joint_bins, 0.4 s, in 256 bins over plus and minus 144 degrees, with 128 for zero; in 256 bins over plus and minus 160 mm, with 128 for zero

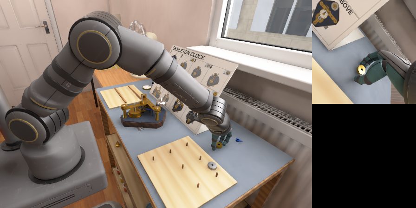R joints 35 37 12 95 36 21 -66, 561 -160 13, 0 0 -100, 99 13 0, 36, tips 13 15 105, 20 64 105, 5 64 105. Torso joints 450. Base. Camera 154 -435 428, 41 76 -50, 88 -47 1

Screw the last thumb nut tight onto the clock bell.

128 128 128 128 128 128 128 77 128 134 128 128 122 128 128 123 128 128 128 128 128
